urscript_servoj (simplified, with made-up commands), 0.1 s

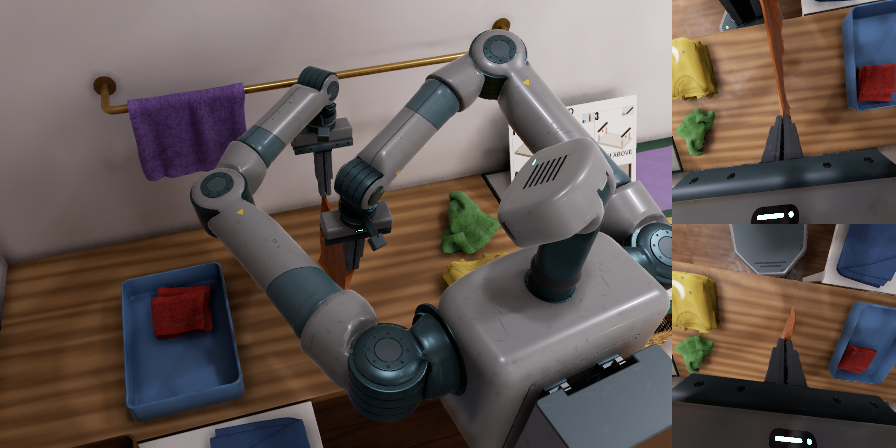R joints 111 -3 -102 113 -82 75 -58, 432 117 1109, 14 -3 -99, 17 98 0, 2. L joints 90 18 -82 78 94 -103 50, 655 78 1109, -14 2 -99, 18 98 0, 3. Torso joints 808. Base. Camera -296 489 2099, 62 -29 -73, -42 -91 0
right: servoj([1.9436, -0.0457, -1.7833, 1.9648, -1.4303, 1.3066, -1.0039])
right: rq_move(250)
left: servoj([1.5622, 0.3146, -1.4284, 1.3537, 1.6408, -1.7958, 0.8764])
left: rq_move(250)
set_torso([0.808])
set_base([0.000, 0.000, 0.0000])

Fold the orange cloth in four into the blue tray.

right: servoj([1.9158, -0.0967, -1.7945, 1.9019, -1.4480, 1.2993, -1.0126])
right: rq_move(255)
left: servoj([1.5424, 0.3567, -1.4324, 1.3667, 1.6195, -1.7827, 0.8427])
left: rq_move(249)
set_base([0.000, 0.000, -0.0001])
